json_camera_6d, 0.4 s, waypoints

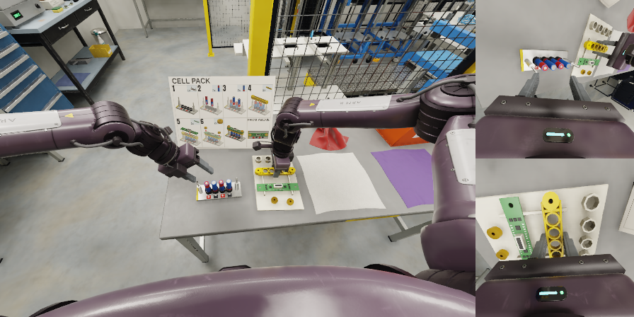R 149 48 707, 0 60 80, -2 -80 60, 31. L -118 51 571, 51 47 72, 85 -41 -33, 62. Base. Head -6 53. Camera 623, 0 -60 -80
{"right": {"position": [0.149, 0.048, 0.707], "rotation": [-1.000, 0.018, -0.017, -0.024, -0.799, 0.601], "gripper": 0.031}, "left": {"position": [-0.118, 0.051, 0.571], "rotation": [-0.140, -0.779, 0.611, 0.848, -0.413, -0.333], "gripper": 0.062}, "base": [0.000, 0.000, 0.000], "head": [-0.099, 0.919]}

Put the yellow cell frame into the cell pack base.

{"right": {"position": [0.150, 0.048, 0.707], "rotation": [-1.000, 0.017, -0.017, -0.024, -0.799, 0.601], "gripper": 0.000}, "left": {"position": [-0.137, 0.057, 0.575], "rotation": [0.121, -0.888, 0.444, 0.790, -0.185, -0.585], "gripper": 0.066}, "base": [0.000, 0.000, 0.000], "head": [-0.098, 0.919]}
